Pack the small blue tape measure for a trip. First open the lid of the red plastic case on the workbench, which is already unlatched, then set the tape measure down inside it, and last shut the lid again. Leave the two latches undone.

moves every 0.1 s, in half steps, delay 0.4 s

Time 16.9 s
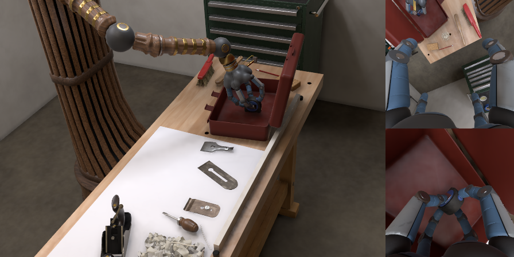C537 R537787665540591490475501403025t500479677i542500678m500524678r462500678e413687645 L557669752500600499401500516196t500610679i610500679m500390679r390500679e454611738

Ri458500477m502461472r542501475
R499498502t500520488i467500485m502469481r533501483
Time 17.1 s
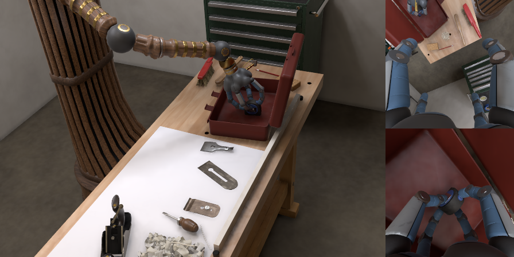C537 R537790665540591490475500403025t500479677i542500678m500524678r462500678e413689647 L557669752500600499401500516196t500610679i610500679m500390679r390500679e454611738

R499500502t500507497i488500497m501489495r512500496
Rt500499500i500501500m499500500r499500500
Rt500499500i501500500m499501500
Rt500498499i501500499m500501499r498500499
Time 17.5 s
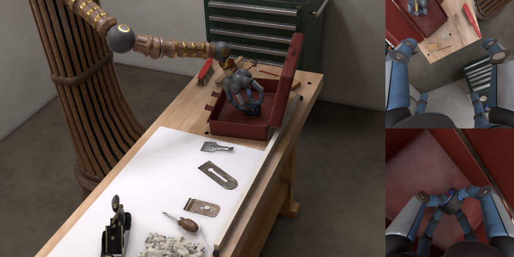C537 R537790665541591490475500403025t500479677i542500678m500524678r462500678e413689647 L557669752500600499401500516196t500610679i610500679m500390679r390500679e454611738

Rt500498499i501500499m500502499r498500500
Rt500493500i505500500m500507500r494500501
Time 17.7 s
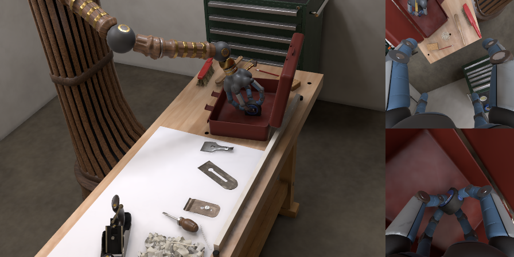C537 R537790665541591490475500403026t500479678i543500678m500524678r462501678e413689647 L557669752500600499401500516196t500610679i610500679m500390679r390500679e454611738

R498496504t500482501i513501501m500518500r487500501
R496492503t500478501i518501500m500521500r484500500
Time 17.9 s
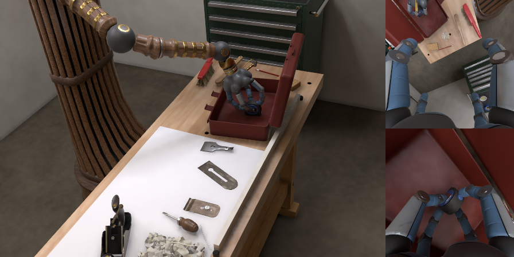C537 R537790665541591490475500403029t500477678i544500679m500526679r460500678e413689647 L557669752500600499401500516196t500610679i610500679m500390679r390500679e454611738

R496476503t500477501i519500501m500521501r482500500
R494456504t500480500i518500500m500519501r482500500
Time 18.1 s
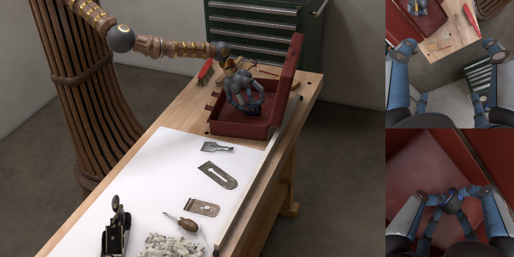C537 R537790665541591490475500403031t500476677i545500678m500527678r459500678e413689647 L557669752500600499401500516196t500610679i610500679m500390679r390500679e454611738

R492426503499500497500t500482500i517500500m500518500r482500500e496466478
R489404504500500496500t500482500i518500500m500519500r482500500e489456468
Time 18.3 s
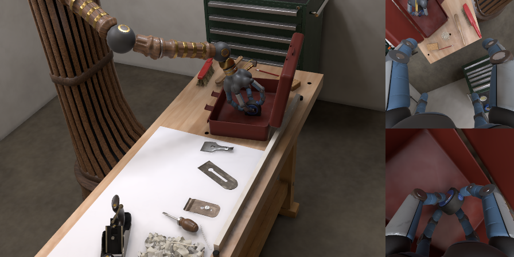C537 R537790665541591490475500403045t500469678i549500678m500533678r454500679e413689647 L557669752500600499401500516196t500610679i610500679m500390679r390500679e454611738

R493392505500498491500t500482500i518500500m500519500r482500500e487452464
R495390506497496487500m500514500e481460466
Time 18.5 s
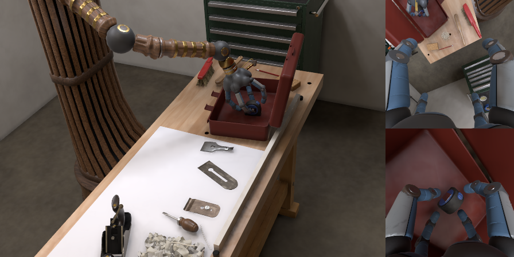C537 R537788665541591490475500403074t500453679i562500679m500547678r443500679e413688646 L557669752500600499401500516196t500610679i610500679m500390679r390500679e454611738

R497390505496494485500i505500500r495500500e479460467
R499390506497494483500i499500500r501500500e478460469
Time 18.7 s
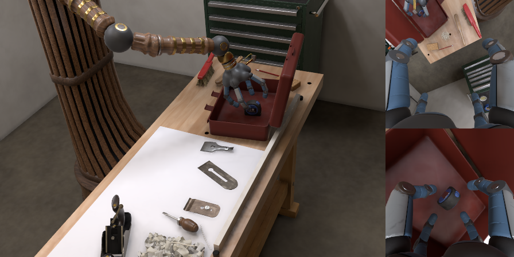C537 R536781665542590489475500403097t500441679i572500679m500558679r433500679e411685643 L557669752500600499401500516196t500610679i610500679m500390679r390500679e454611738

R499390506496494480500i497500500r503500500e479460471
R499390506496494480500i496500500r504500500e477466475
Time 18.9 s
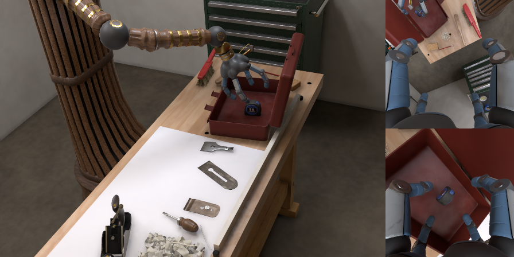C537 R535769666545589489476501403120t500430679i583500679m500569679r422500679e409679638 L557669752500600499401500516196t500610679i610500679m500390679r390500679e454611738

R499390506498496481500i496500500r504500500e479470478
R502390505497496483500i495500500r504500500e483464480
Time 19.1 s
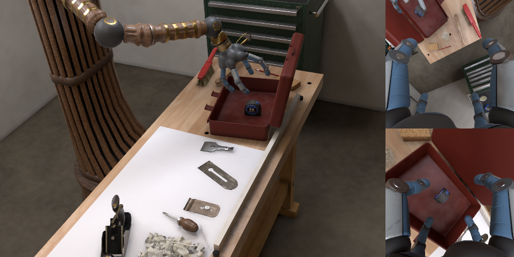C537 R535757666550586489478500402133t500424679i589500679m500576679r416500679e405675633 L557669752500600499401500516196t500610679i610500679m500390679r390500679e454611738

R513394500497494483500i495500500e491466487
R529398496498494481500i495500500e499466493
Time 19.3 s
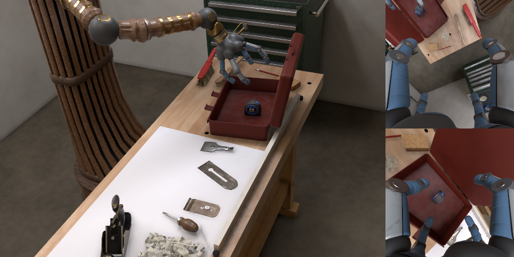C537 R535745666557582489480500402134t500423679i587500679m500577679r417500679e402670630 L557669752500600499401500516196t500610679i610500679m500390679r390500679e454611738

R549408491497496483500i495500500e515472505
R565420486496496485500e529480517
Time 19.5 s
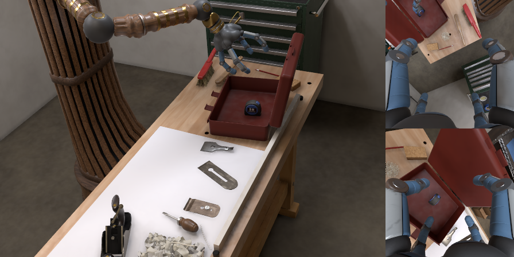C537 R536733667563577489482501402134t500423679i585500679m500577679r420500679e399666627 L557669752500600499401500516196t500610679i610500679m500390679r390500679e454611738

R581440480497496487500e543480526
R591454474497498487500e552486535
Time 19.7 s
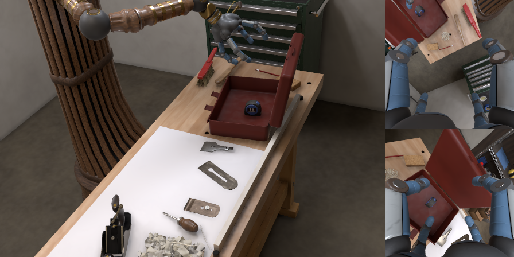C537 R537721667568573490484501401134t500423679i582500679m500577679r422500679e397662625 L557669752500600499401500516196t500610679i610500679m500390679r390500679e454611738

R594464473498498490500e561490544
R591468474498498490500e557494547
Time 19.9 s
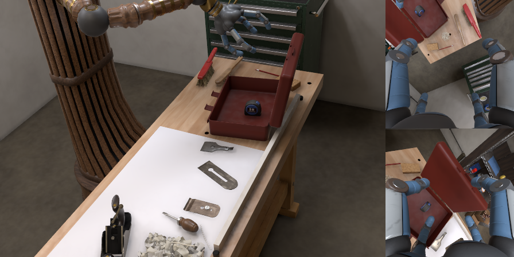C537 R542710665573568490486501401134t500423679i579500679m500577679r422500679e398658625 L557669752500600499401500516196t500610679i610500679m500390679r390500679e454611738

R570478481e550500543
R547484488498500495500e537500534
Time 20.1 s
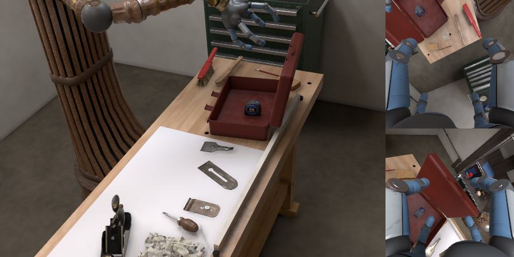C537 R551703662576565491487501401134t500423679i578500679m500577679r422500679e402655627 L557669752500600499401500516196t500610679i610500679m500390679r390500679e454611738

R526490493
R512494499499500497500
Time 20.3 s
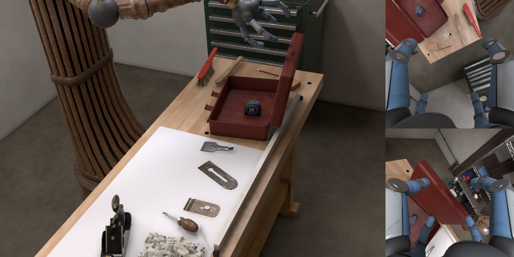C537 R562699659578562491488500401134t500423679i577500679m500577679r422500679e408654631 L557669752500600499401500516196t500610679i610500679m500390679r390500679e454611738

R502498501499500497500
hold
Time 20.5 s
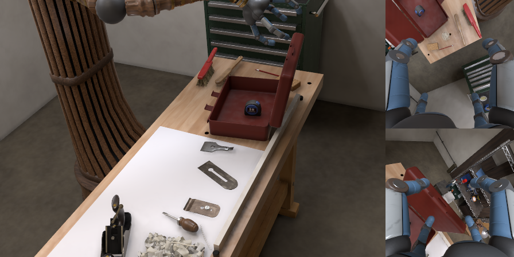C537 R571697656579561491489501401134t500423679i577500679m500577679r422500679e413653635 L557669752500600499401500516196t500610679i610500679m500390679r390500679e454611738

hold
R517504497
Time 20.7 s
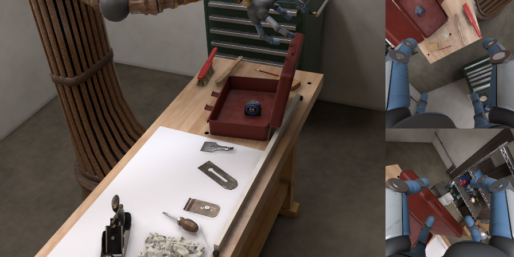C537 R575695655580560491489500401134t500423679i577500679m500577679r422500679e416652637 L557669752500600499401500516196t500610679i610500679m500390679r390500679e454611738

R535512493
R547518492
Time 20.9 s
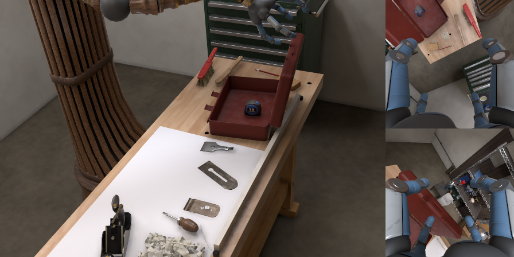C537 R575695655580559491489500401134t500423679i577500679m500577679r422500679e416653637 L557669752500600499401500516196t500610679i610500679m500390679r390500679e454611738

R545520491e546510552
R527524496498500499500e534510539
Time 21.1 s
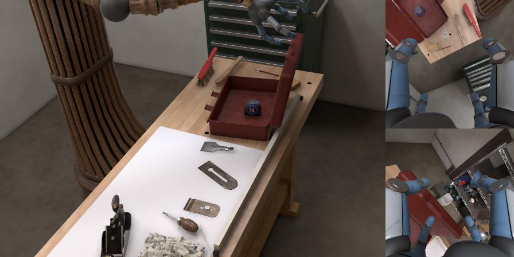C537 R575695655580559491489500401134t500423679i577500679m500577679r422500679e416653637 L557669752500600499401500516196t500610679i610500679m500390679r390500679e454611738

R504526500e514516521
R491526504
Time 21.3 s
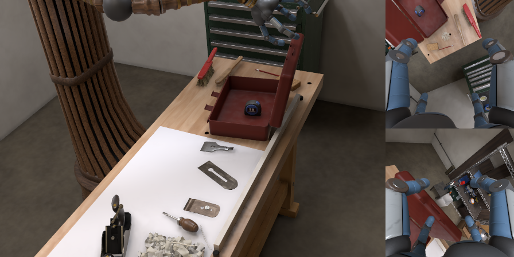C537 R579697654580559491489500401134t500423679i577500679m500577679r422500679e419654641 L557669752500600499401500516196t500610679i610500679m500390679r390500679e454611738

R487526503r496499500
R492520503r491499500
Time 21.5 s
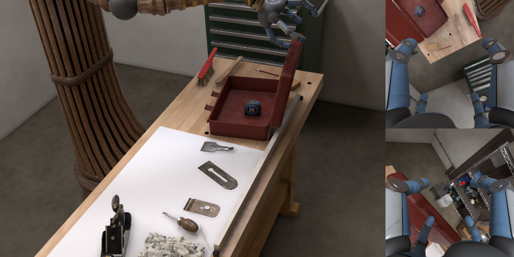C537 R585700652580559492489500401134t500423679i577500679m500577679r422500679e423655645 L557669752500600499401500516196t500610679i610500679m500390679r390500679e454611738

R496512503r485499501
R490508506501500498500r481500501
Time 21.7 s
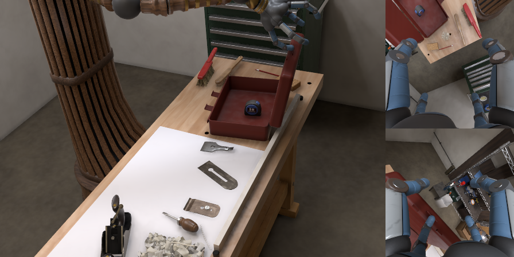C537 R586702652580559491489500401134t500423679i577500679m500577679r427501679e424655646 L558669752500600498401500516196t500610679i610500679m500390679r390500679e454611738

R478504509500500496500r478500501
R460500513499500493500r475499501
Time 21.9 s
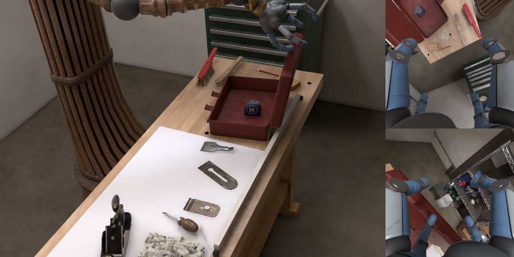C537 R585704652580559491489500401134t500423679i577500679m500577679r434500678e424657646 L557669752500600498401500516196t500610679i610500679m500390679r390500679e454611738

R443496516500500491500r482499500e458518459
R429500520501500489500r481499499e445530454
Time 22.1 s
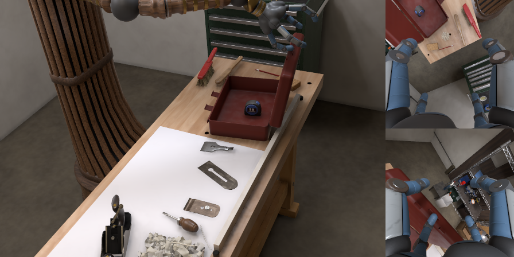C537 R584704652580559491489500401134t500423679i577500679m500577679r436500678e424657646 L557669752500600499401500516196t500610679i610500679m500390679r390500679e454611738

R421502523500500487500r481499499e437546455
R416506525498500486500r480499499e431560459
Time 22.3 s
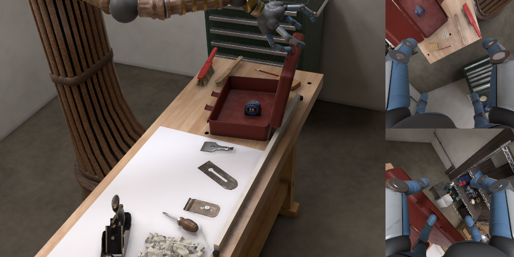C537 R583705653581558491489500401134t500423679i577500679m500577679r431501679e421658643 L558669752500600499401500516196t500610679i610500679m500390679r390500679e454611738

R411512527498498486500r481500499e427570463
R405518528499498484500r480500498e420580469
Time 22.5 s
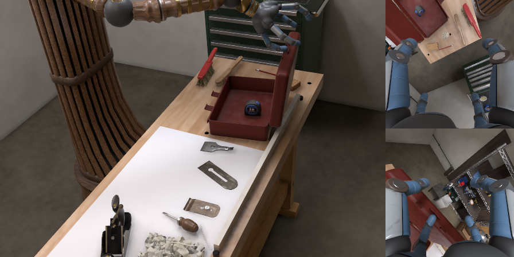C537 R577703654583555491489499401134t500423679i577500679m500577679r429500679e416659638 L557669752500600498401500516196t500610679i610500679m500390679r390500679e454611738

R400524530500500482500e412594478
R400534530500500482500r482501498e411600489
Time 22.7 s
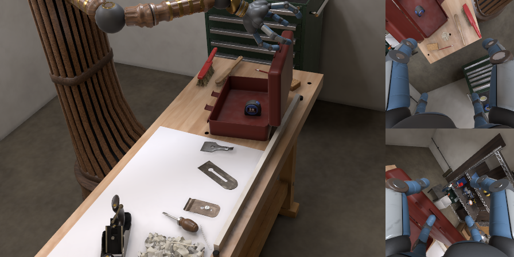C537 R569702657585551491489500401134t500423679i577500679m500577679r427500679e409663633 L557669752500600498401500516196t500610679i610500679m500390679r390500679e454611738

R402542529498500486500e411608503
R411556529499500493500r485502499e420614520
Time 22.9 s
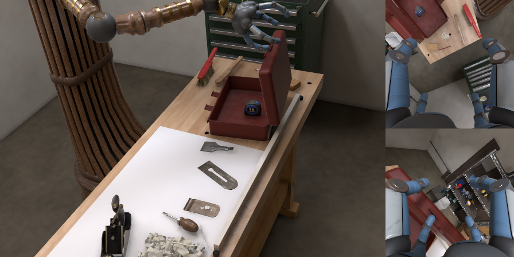C537 R559702660588547490490499401134t500423679i577500679m500577679r425499679e400670628 L557669752500600499401500516196t500610679i610500679m500390679r390500679e454611738

R421568528501500503500r488503500e432594524
R429580525501500507500r490503500e443568520
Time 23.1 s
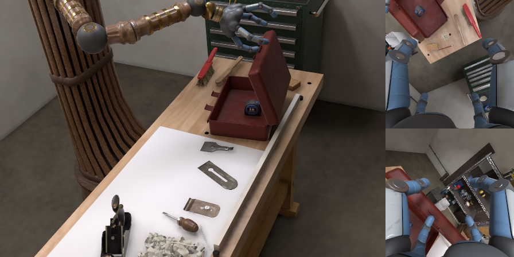C537 R548704663591541490490500401134t500423679i577500679m500577679r422499678e390679625 L557669752500600499401500516196t500610679i610500679m500390679r390500679e454611738

R437588522500500509500r493503501e449554517
R445592520499500506500r497503501e454550520
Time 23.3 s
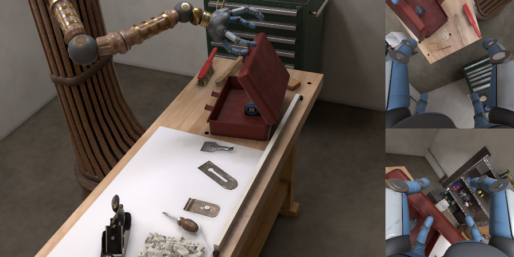C537 R537708666592537490490500401134t500423679i577500679m500577679r419498678e380689625 L557669752500600499401500516196t500610679i610500679m500390679r390500679e454612738

R453594519499500506500r503503501e458546521
R459598515500500509500r508502502e466544523
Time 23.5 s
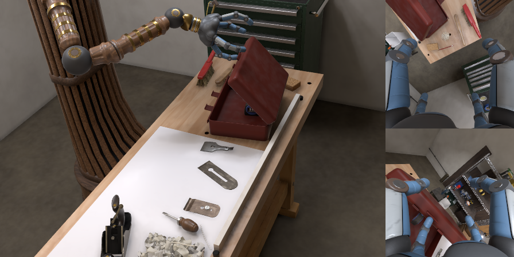C537 R528715669592539491490500401134t500423679i577500679m500577679r416499678e372699627 L557669752500600499401500516196t500610679i610500679m500390679r390500679e454611738

R467600512500500509500r511501501e473538522
R475592510501500507500r512501501e483530521
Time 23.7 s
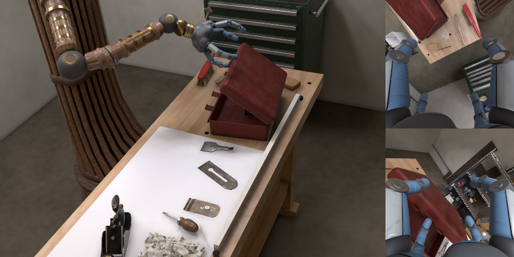C537 R520724672590543491490500401134t500423679i577500679m500577679r410499678e366705628 L557669752500600499401500516196t500610679i610500679m500390679r390500679e454612738

R484578510501500507500r512500501e493522519
R490562506499500506500r511500500e502516514
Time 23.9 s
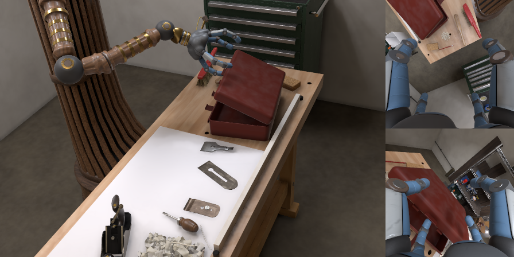C537 R515735674589545491490500401134t500423679i577500679m500577679r408501678e361709630 L557669752500600499401500516196t500610679i610500679m500390679r390500679e454612738

R496548504500500504500r509499500e506510510
R496536504500500504500r508499500
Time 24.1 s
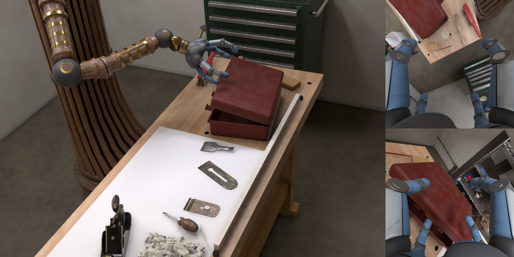C537 R512747675587548491490500401134t500423679i577500679m500577679r412501679e358714633 L557669752500600499401500516196t500610679i610500679m500390679r390500679e454612738

R496524503
R498512504r505499500
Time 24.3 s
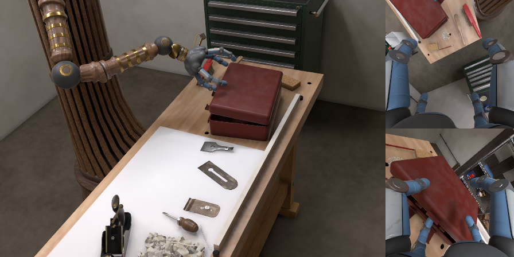C537 R510756675586550491490500401134t500423679i577500679m500577679r417502679e356717635 L557669752500600499401500516196t500610679i610500679m500390679r390500679e454611738

Rr498499500
Rr496499500
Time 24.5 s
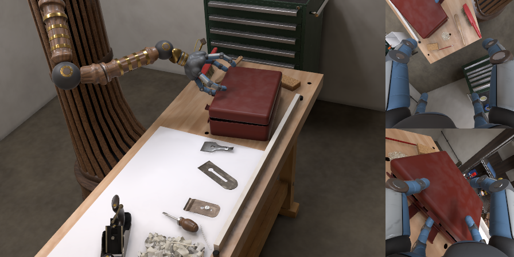C537 R509762676585552491490500401134t500423679i577500679m500577679r422501679e356719637 L557669752500600499401500516196t500610679i610500679m500390679r390500679e454611738

hold
R496498503r496500500
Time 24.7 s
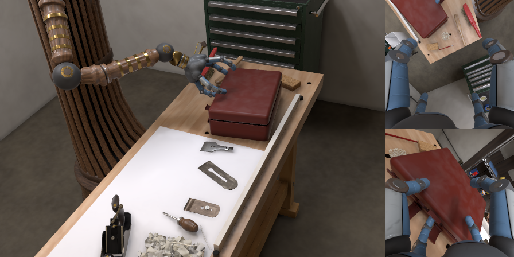C537 R509765676585553491490500401134t500423679i577500679m500577679r426501679e355720637 L557669752500600499401500516196t500610679i610500679m500390679r390500679e454611738

R480496508
R462490512r496500499e478500495
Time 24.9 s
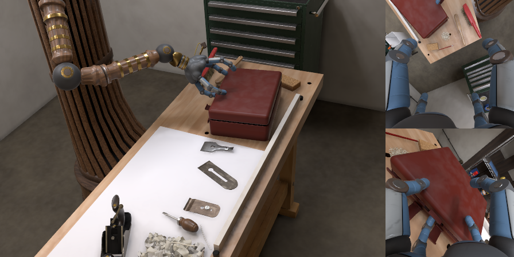C537 R509765676585553491490500401134t500423679i577500679m500577679r426500679e355720638 L557669752500600499401500516196t500610679i610500679m500390679r390500679e454611738

R448472519501500503500e474490485
R439454523501500507500r500500499e476478477
R436442524500500509500r501500500e482470473
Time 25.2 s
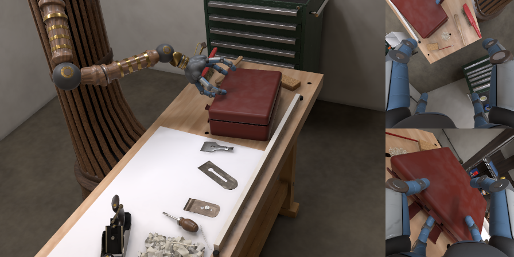C537 R509765676584553491490500401134t500423679i577500679m500577679r425500679e355720638 L557669752500600499401500516196t500610679i610500679m500390679r390500679e454611738

R437436522500500509500e488466471
R443440520500500509500e492466471
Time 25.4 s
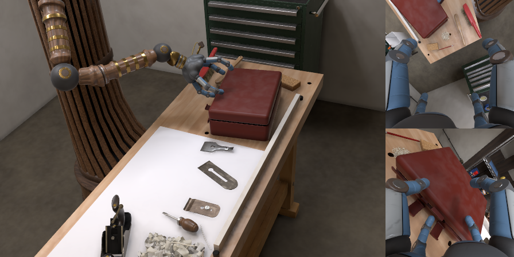C537 R505764677584553491490500401134t500423679i577500679m500577679r423500679e352720637 L557669752500600499401500516196t500610679i610500679m500390679r390500679e454611738

R450446520500500509500e496470476
R462458517501500507500e501478485
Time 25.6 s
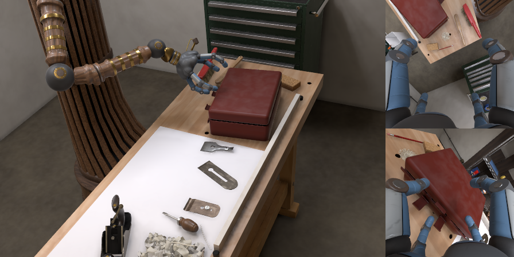C537 R498760679583555491490500401134t500423679i577500679m500577679r422500678e348718635 L557669752500600499401500516196t500610679i610500679m500390679r390500679e454611738

R477472511e503484490
R488486505
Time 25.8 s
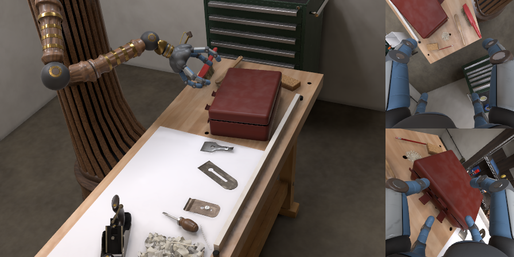C537 R491753681582557491490500401134t500423679i577500679m500577679r423500678e346715632 L557669752500600499401500516196t500610679i610500679m500390679r390500679e454611738

R496496504
hold
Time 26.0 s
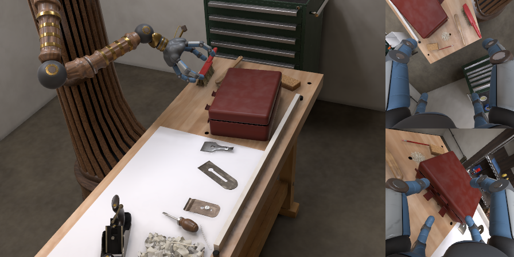C537 R486747683580560491490500401134t500423679i577500679m500577679r423500678e345712630 L557669752500600499401500516196t500610679i610500679m500390679r390500679e454612738

hold
hold
